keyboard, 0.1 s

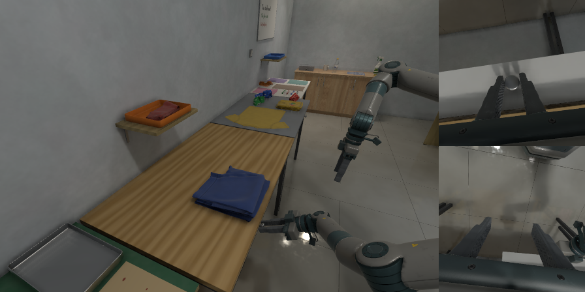R 540 612 848, -14 99 -1, -42 -7 -91, 81. L 192 810 722, -78 50 37, -43 0 -90, 31. Base. Camera 1479, 0 48 88, 100 1 0

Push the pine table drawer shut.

L> s1 z30
